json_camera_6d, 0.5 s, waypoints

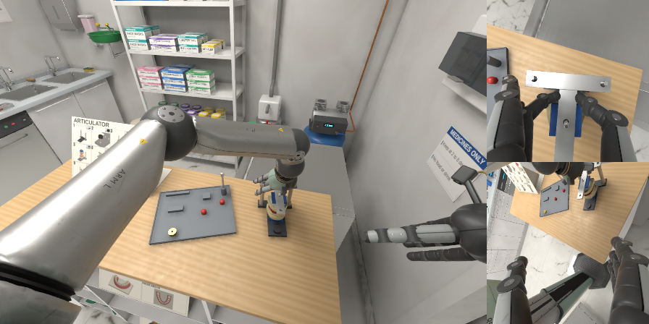R 261 135 360, -57 36 74, 82 26 51, 126, tips 0 -75 145, 23 74 147, 0 74 147, -23 74 147. L 129 96 775, 2 39 92, 100 2 -3, 21, tips 0 20 144, 23 -84 143, 0 -19 146, -23 -79 144. Base. Camera 695, 0 -78 -62
{"right": {"position": [0.261, 0.135, 0.360], "rotation": [0.009, -0.893, 0.450, 0.821, 0.263, 0.507], "gripper": 0.126, "thumb": [0.000, -0.075, 0.145], "index": [0.023, 0.074, 0.147], "middle": [0.000, 0.074, 0.147], "ring": [-0.023, 0.074, 0.147]}, "left": {"position": [0.129, 0.096, 0.775], "rotation": [0.034, -0.921, 0.388, 0.999, 0.023, -0.033], "gripper": 0.021, "thumb": [0.000, 0.020, 0.144], "index": [0.023, -0.084, 0.143], "middle": [0.000, -0.019, 0.146], "ring": [-0.023, -0.079, 0.144]}, "base": [0.000, 0.000, 0.000]}

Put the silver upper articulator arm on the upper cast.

{"right": {"position": [0.261, 0.135, 0.359], "rotation": [0.009, -0.893, 0.450, 0.821, 0.263, 0.506], "gripper": 0.126, "thumb": [0.000, -0.075, 0.145], "index": [0.023, 0.074, 0.147], "middle": [0.000, 0.074, 0.147], "ring": [-0.023, 0.074, 0.147]}, "left": {"position": [0.129, 0.094, 0.774], "rotation": [0.034, -0.920, 0.389, 0.999, 0.022, -0.034], "gripper": 0.025, "thumb": [0.000, 0.022, 0.143], "index": [0.023, -0.083, 0.143], "middle": [0.000, -0.020, 0.146], "ring": [-0.023, -0.078, 0.145]}, "base": [0.000, 0.000, 0.000]}
